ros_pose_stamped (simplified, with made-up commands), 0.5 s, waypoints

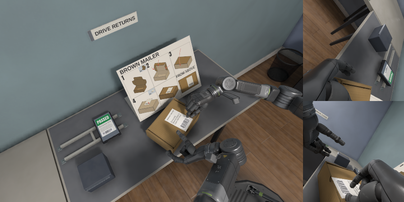R 601 -64 910, 15 63 -77, 38 68 63, 5, tips 15 32 124, 15 61 125, 6 43 74, -10 40 66, -22 39 60. L 572 108 956, 98 -12 -18, 4 -71 70, 83, tips 15 1 126, 24 -97 126, 6 -98 126, -10 -40 65, -22 -39 59. Base. Camera 435 330 1644, 41 -39 -82, -77 -64 -8
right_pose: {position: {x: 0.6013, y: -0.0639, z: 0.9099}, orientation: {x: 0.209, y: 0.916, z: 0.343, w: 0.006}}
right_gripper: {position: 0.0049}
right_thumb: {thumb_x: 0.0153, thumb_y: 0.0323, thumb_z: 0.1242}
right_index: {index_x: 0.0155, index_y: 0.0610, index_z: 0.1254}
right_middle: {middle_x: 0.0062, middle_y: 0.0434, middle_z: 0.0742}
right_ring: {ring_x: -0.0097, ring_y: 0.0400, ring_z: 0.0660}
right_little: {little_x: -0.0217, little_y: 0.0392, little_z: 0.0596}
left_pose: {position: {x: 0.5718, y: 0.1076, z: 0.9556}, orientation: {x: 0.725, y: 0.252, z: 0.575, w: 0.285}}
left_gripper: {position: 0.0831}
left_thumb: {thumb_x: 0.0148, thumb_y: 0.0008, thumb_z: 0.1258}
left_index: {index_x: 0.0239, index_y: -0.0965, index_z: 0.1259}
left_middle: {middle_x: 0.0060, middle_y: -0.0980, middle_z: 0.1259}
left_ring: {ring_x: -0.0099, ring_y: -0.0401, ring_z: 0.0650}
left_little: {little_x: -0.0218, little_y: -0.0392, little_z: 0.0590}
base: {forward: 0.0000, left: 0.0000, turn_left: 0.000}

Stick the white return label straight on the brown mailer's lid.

right_pose: {position: {x: 0.6009, y: -0.0609, z: 0.9084}, orientation: {x: 0.209, y: 0.915, z: 0.345, w: 0.005}}
right_gripper: {position: 0.0028}
right_thumb: {thumb_x: 0.0175, thumb_y: 0.0341, thumb_z: 0.1242}
right_index: {index_x: 0.0157, index_y: 0.0616, index_z: 0.1256}
right_middle: {middle_x: 0.0061, middle_y: 0.0433, middle_z: 0.0741}
right_ring: {ring_x: -0.0105, ring_y: 0.0400, ring_z: 0.0658}
right_little: {little_x: -0.0212, little_y: 0.0392, little_z: 0.0604}
left_pose: {position: {x: 0.5601, y: 0.0902, z: 0.9600}, orientation: {x: 0.484, y: 0.461, z: 0.544, w: 0.508}}
left_gripper: {position: 0.0709}
left_thumb: {thumb_x: 0.0148, thumb_y: -0.0035, thumb_z: 0.1245}
left_index: {index_x: 0.0238, index_y: -0.0873, index_z: 0.1252}
left_middle: {middle_x: 0.0059, middle_y: -0.0882, middle_z: 0.1250}
left_ring: {ring_x: -0.0099, ring_y: -0.0401, ring_z: 0.0663}
left_little: {little_x: -0.0207, little_y: -0.0391, little_z: 0.0594}
base: {forward: 0.0002, left: -0.0001, turn_left: 0.000}
